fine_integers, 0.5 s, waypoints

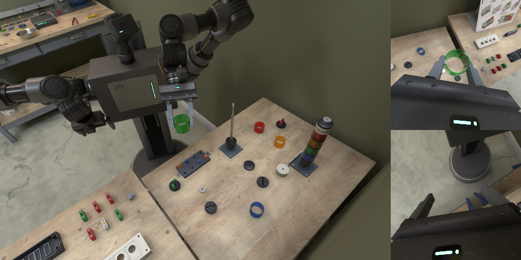R 281 -179 211, -39 0 -92, 0 100 0, 110. L 522 151 377, 72 -12 -68, -16 -99 0, 49. Base. Camera 1004 113 862, -67 11 -73, 24 97 -8
28149,-17945,21130,-10,-27429,-64,11000,52213,15089,37745,28135,-2214,12216,4920,0,0,0

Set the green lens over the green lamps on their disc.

28175,-17910,21118,-13,-27425,-64,11000,51109,7733,27824,28050,-2460,12186,4535,-28,-1,-3
